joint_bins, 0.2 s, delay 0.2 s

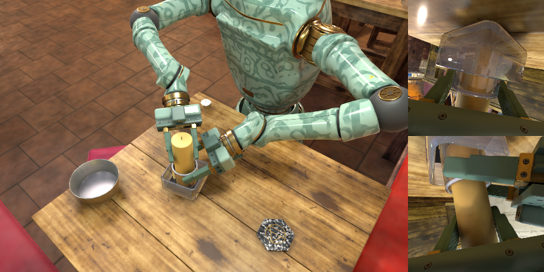R joints 112 -2 -94 77 -127 37 -153, 631 226 134, 43 74 -51, -87 50 -1, 49. L joints -52 118 49 126 7 -41 112, 626 217 76, 85 -37 -39, 40 92 0, 67. Torso joints 135. Camera 878 628 690, -42 -55 -72, -77 63 -2

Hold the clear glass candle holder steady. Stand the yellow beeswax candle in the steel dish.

129 128 128 128 130 129 127 91 128 128 128 128 128 128 128 133 128
